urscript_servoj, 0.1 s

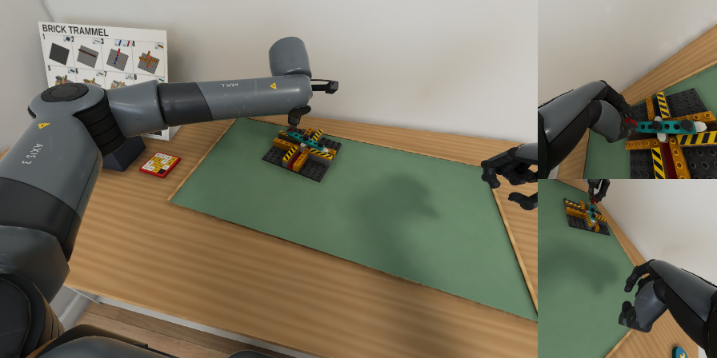R joints 27 121 -26 128 113 -38 4, 500 -334 123, 0 0 -100, 90 43 0, 8, tips 17 29 108, 25 63 109, 6 44 75, -13 40 66. L joints 80 49 -73 95 55 -74 72, 689 86 89, 0 0 -100, -100 -9 0, 7, tips 17 -32 124, 24 -56 124, 6 -57 124, -14 -43 57. Torso joints 503. Base. Camera 127 19 458, 66 16 -73, 24 -97 0
servoj([0.4669, 2.1081, -0.4585, 2.2343, 1.9719, -0.6577, 0.0726]) # right
rq_move(234) # right
set_thumb([0.017, 0.029, 0.108]) # right
set_index([0.025, 0.063, 0.109]) # right
set_middle([0.006, 0.044, 0.075]) # right
set_ring([-0.013, 0.040, 0.066]) # right
servoj([1.3896, 0.8623, -1.2719, 1.6526, 0.9643, -1.2837, 1.2585]) # left
rq_move(235) # left
set_thumb([0.017, -0.032, 0.124]) # left
set_index([0.024, -0.056, 0.124]) # left
set_middle([0.006, -0.057, 0.124]) # left
set_ring([-0.014, -0.043, 0.057]) # left
set_torso([0.503])
set_base([0.000, 0.000, 0.0000])

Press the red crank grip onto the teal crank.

servoj([0.4658, 2.1054, -0.4568, 2.2333, 1.9691, -0.6598, 0.0743]) # right
set_thumb([0.017, 0.030, 0.108]) # right
set_middle([0.006, 0.044, 0.074]) # right
servoj([1.3873, 0.8640, -1.2723, 1.6515, 0.9638, -1.2804, 1.2565]) # left
rq_move(255) # left
set_thumb([0.016, -0.041, 0.121]) # left
set_index([0.024, -0.054, 0.124]) # left
set_middle([0.006, -0.052, 0.123]) # left
set_ring([-0.013, -0.042, 0.058]) # left
set_base([0.000, 0.000, 0.0001])
